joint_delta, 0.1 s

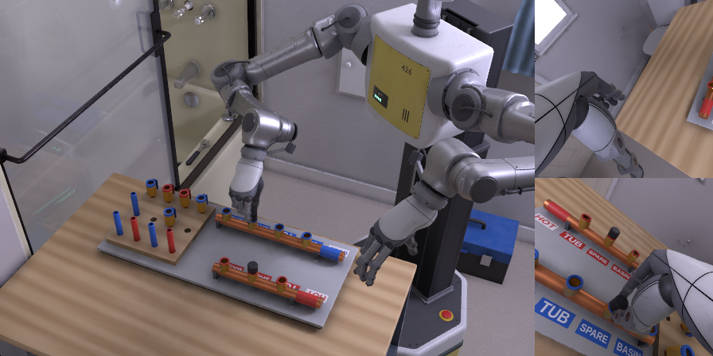R joints 56 36 -64 120 38 -76 56, 577 17 92, -1 3 -100, 82 57 0, 9, tips 15 31 134, 18 65 135, 7 49 68, -11 46 60. L joints 22 107 -12 105 -83 59 -160, 524 457 304, 0 0 -100, -100 0 0, 104, tips 9 10 133, 25 -112 135, 6 -113 135, -11 -113 131. Torso joints 702. Base. Camera 1162 1071 1230, -39 -66 -64, -86 52 0

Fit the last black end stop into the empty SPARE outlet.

R499500499499499501500501t500499500i500501500m500499500r500500500 L500500500500501500500500 B500500500
